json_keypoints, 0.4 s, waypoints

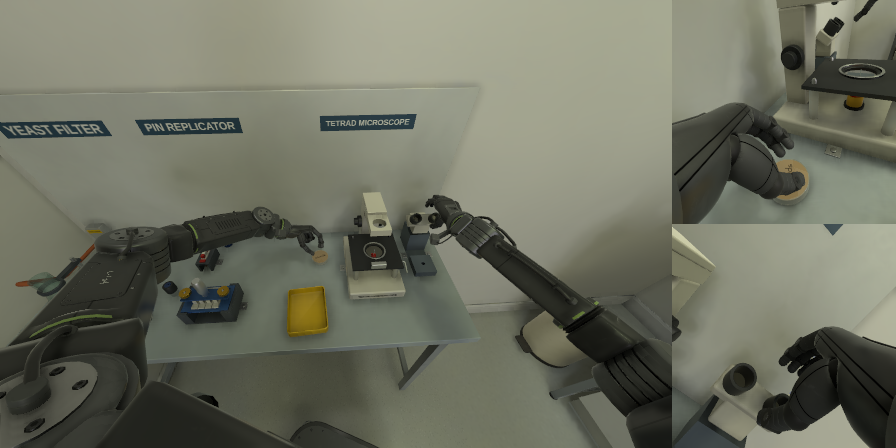R 713 -82 190, 53 21 -82, 76 31 57, 52, tips 12 7 104, 18 71 106, 3 72 105, -10 73 102, -23 74 92. L 572 245 69, -16 -56 -81, -92 38 -8, 25, tips 13 -20 105, 19 -58 105, 5 -58 105, -9 -34 55, -18 -33 50. Base. Camera 133 27 637, 69 23 -69, 32 -95 0
{"right": {"points": [649.1, -107.6, 288.0, 685.5, -92.9, 169.1, 740.0, -70.7, 210.2], "thumb": [12.5, 7.3, 104.3], "index": [17.7, 71.3, 105.5], "middle": [3.2, 72.0, 105.3], "ring": [-10.1, 73.0, 101.8], "little": [-22.9, 74.4, 91.9]}, "left": {"points": [591.0, 312.3, 165.9, 551.0, 253.3, 66.8, 592.9, 236.3, 70.4], "thumb": [12.6, -20.2, 104.5], "index": [19.4, -58.3, 105.1], "middle": [4.9, -58.0, 105.4], "ring": [-8.5, -34.1, 55.0], "little": [-18.1, -33.0, 50.0]}, "base": [0.0, 0.0, 0.000]}

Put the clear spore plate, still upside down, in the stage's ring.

{"right": {"points": [649.3, -107.7, 287.9, 685.6, -92.9, 168.9, 740.2, -70.7, 210.1], "thumb": [12.6, 6.9, 104.3], "middle": [3.1, 71.8, 105.3], "ring": [-10.1, 72.8, 101.8], "little": [-22.6, 75.0, 91.4]}, "left": {"points": [594.2, 354.8, 143.6, 565.0, 278.9, 52.5, 609.6, 273.6, 53.7], "thumb": [12.7, -19.9, 104.5], "index": [19.4, -57.5, 105.1], "ring": [-8.5, -34.1, 55.1], "little": [-17.4, -33.4, 49.2]}, "base": [0.0, -0.1, 0.000]}
